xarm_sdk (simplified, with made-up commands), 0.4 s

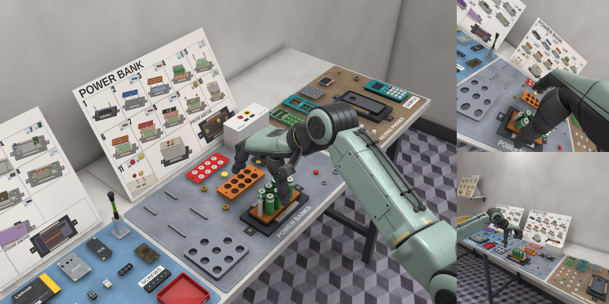R 521 -17 947, 10 1 -100, 99 11 10, 115, tips 20 -12 148, 30 123 150, 8 125 150, -13 48 80. Base. Camera -53 497 1665, 62 -46 -64, -62 -79 -3
arm.set_servo_cartesian([521.5, -16.9, 947.0, 174.5, 0.2, 96.5])
arm.set_gripper_position(850)
arm.move_thumb(19.9, -11.8, 147.8)
arm.move_index(30.4, 123.5, 149.8)
arm.move_middle(8.3, 124.8, 150.2)
arm.move_ring(-13.4, 48.2, 79.6)
base.move(0.0, 0.0, 0.0)

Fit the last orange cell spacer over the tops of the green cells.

arm.set_servo_cartesian([546.2, -24.8, 948.6, 175.5, -0.1, 97.0])
arm.set_gripper_position(695)
arm.move_thumb(19.6, 1.0, 148.3)
arm.move_index(30.3, 111.7, 149.4)
arm.move_middle(8.3, 110.6, 149.8)
arm.move_ring(-13.5, 48.2, 79.7)
